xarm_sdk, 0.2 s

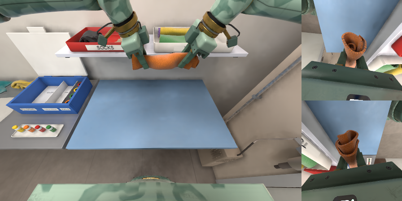R 502 -119 1193, 20 38 -90, -98 0 -22, 24. L 496 19 1193, 20 -34 -92, 98 0 21, 26. Base. Head 0 50. Camera 134 0 1397, 64 0 -77, 0 -100 0
right.set_servo_cartesian([501.5, -118.9, 1193.3, -166.2, 21.5, -84.7])
right.set_gripper_position(182)
left.set_servo_cartesian([495.7, 19.4, 1193.5, 166.9, 19.3, 85.6])
left.set_gripper_position(201)
base.move(0.0, 0.0, 0.0)
head.move(0.0, 50.0)

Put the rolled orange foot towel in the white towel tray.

right.set_servo_cartesian([502.1, -119.0, 1215.8, -166.1, 21.4, -84.6])
right.set_gripper_position(168)
left.set_servo_cartesian([496.3, 19.3, 1215.0, 166.9, 19.3, 85.6])
left.set_gripper_position(189)
